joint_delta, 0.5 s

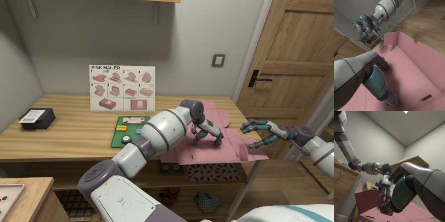R joints 46 44 -26 96 138 -58 -79, 652 -131 110, 7 84 -54, 15 53 83, 87, tips 21 4 153, 30 111 155, 6 112 155. L joints 74 37 -55 99 78 -70 -45, 703 54 24, 14 2 -99, 0 100 2, 104, tips 22 4 154, 30 -122 154, 6 -120 154. Torso joints 469. Base. Camera 89 338 649, 82 -9 -56, -7 -100 6

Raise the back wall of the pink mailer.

R504523516459531612609532t500483499i500516499m500518499 L486527488588400534539515t500510498i500492499m500490500 T501 B500500500
